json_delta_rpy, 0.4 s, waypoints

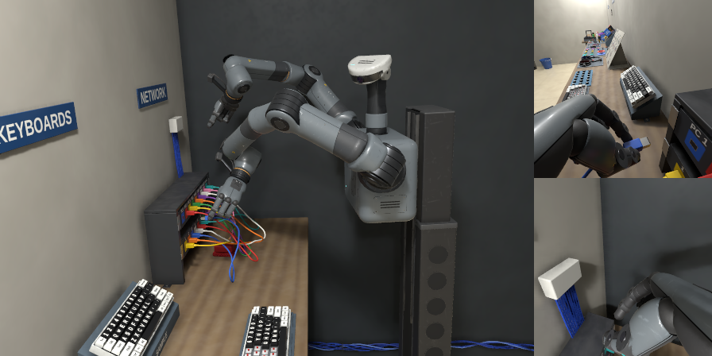R 572 -261 449, 54 -5 -84, -10 -99 0, 10, tips 26 28 124, 25 64 124, 6 44 75, -13 40 67. L 564 39 204, 54 2 -84, 3 -100 -1, 1, tips 24 -34 124, 25 -59 124, 6 -43 75, -13 -40 67. Base. Camera 400 1439 674, 0 -97 -25, -100 2 -5

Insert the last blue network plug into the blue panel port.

{"right": {"position": {"x": 0.2, "y": 0.1, "z": 0.0}, "thumb": {"thumb_x": 0.1, "thumb_y": 0.2, "thumb_z": 0.0}, "index": {"index_x": 0.1, "index_y": 0.3, "index_z": -0.2}, "middle": {"middle_x": 0.0, "middle_y": 0.3, "middle_z": 0.3}, "ring": {"ring_x": 0.1, "ring_y": 0.3, "ring_z": 0.1}}, "left": {"position": {"x": 40.5, "y": -14.5, "z": -0.6}, "rotation": {"roll": -0.2, "pitch": 0.0, "yaw": -10.9}, "grip": 0.00, "thumb": {"thumb_x": 2.0, "thumb_y": -24.3, "thumb_z": -9.4}, "index": {"index_x": -1.2, "index_y": 19.4, "index_z": -8.6}, "ring": {"ring_x": 0.1, "ring_y": 0.0, "ring_z": -0.1}}}
